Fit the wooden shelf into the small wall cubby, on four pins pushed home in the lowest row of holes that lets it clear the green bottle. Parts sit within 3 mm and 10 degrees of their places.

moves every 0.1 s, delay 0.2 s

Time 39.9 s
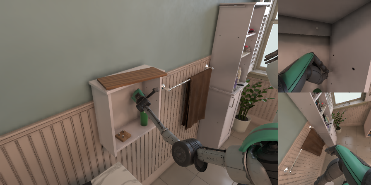C527 R676570480424558531559540570096t515488623i521606624m504606625r487607622l472604602e739581392 L502634491532562572563543435000t511464624i519457623m506456569r490459562l479461556e543627370

Li501491502
L521505515t502494498i501490502
L514506509
L507506504i501491502
L501506500t501496499
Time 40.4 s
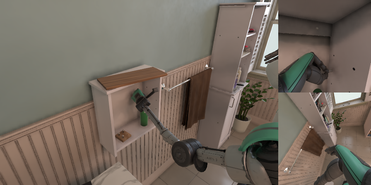C527 R676570481424558531559541570096t515488623i521606624m504606625r487607622l472604602e739581392 L502634491532562572563543435000t511463623i519455623m506456568r490459561l478460555e543628370

L497505497
L495505497
L495503497
Lt501495499i501503499
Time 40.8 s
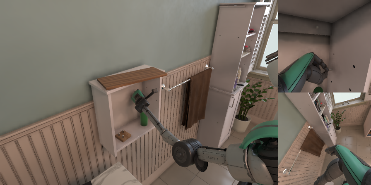C527 R679571482424557531559541569096t515488623i521606624m504606625r487607622l472604602e740581391 L502635490534562571562542433000t512460622i520450624m506456568r490459561l478460555e542628369

Lt502491498i501509497m500500498r500499498l500500498
L500499499t501509502i498494502m500500506r500501505l501501505
Lt501507502i498495502
Lt501506501i497495501
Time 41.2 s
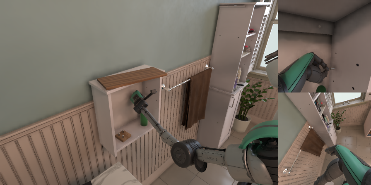C527 R678570482424557531559541569096t515488623i521606624m504606625r487607622l472604602e740581391 L500636489534562571562542433000t512457622i522450625m506456568r490458560l478460554e542628368

Lt501501501i499500500
Li499502499
Lt501499501i499502500
L502500501t501498500
L506499505t501497500i499502500
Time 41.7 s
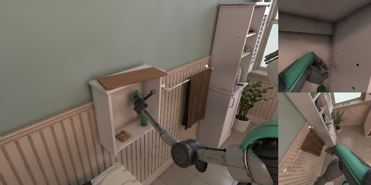C527 R678571482424557530559541569096t515488623i521606624m504606625r487607622l472604602e740581391 L500636489534562571562542433000t513464624i519445626m506456574r490460566l479461560e542628368

L507499507t500496500
L505500506t500497500
L507500505t501498500
L511500508t501497499i501506498m500500499l500500499
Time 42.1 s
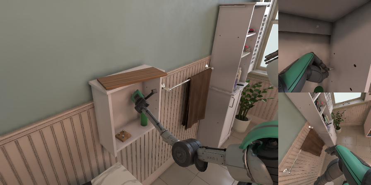C527 R678570482424557530559541569096t515488623i521606624m504606625r487607622l472604602e740581391 L502636490534562571562542434000t514461624i517447626m506456574r490460566l479461560e542628369

L516500512t502493497i501511496m500500497r500500497l500500497
L521500516t502491496i502512495
L524501516t501498499i501505498m500500497r500500497
L523502515t501496499i501506498m500500497r500500497l500500498
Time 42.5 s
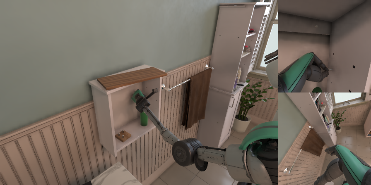C527 R677570481424558530559541570096t515488623i521606624m504606625r487607622l472604602e739581392 L503635491532562571563542435000t514459624i517448626m506456573r490460565l479461559e543628370

Lt502492497i502511496m500500497r500500497l500500498
Lt502490497i502512496m500500497l501499498
Lm500500497r500500497l501499498
Lm500500497l501499498
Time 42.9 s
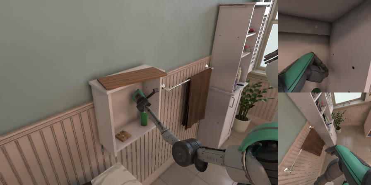C527 R676570481424558530559541570096t515488623i521606624m504606625r487607622l472604602e739581392 L503635492531562572564543436000t514460624i517449625m506456569r490460561l479461556e544628370

Lm500500497r500499497l500500498
L523503516m500500497l500500498
L522505517
Lm500499498r499499499l500499498
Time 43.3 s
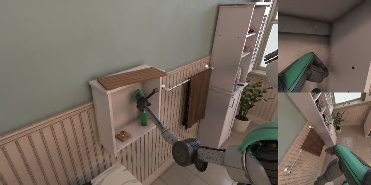C527 R676570481424558531559541570096t515488623i521606624m504606625r487607622l472604602e739581392 L503635492531562572563543435000t514460624i517450625m506456565r491459558l479460553e544628370

L523505517
Lr499499499
Lr500499499
Lr500498499
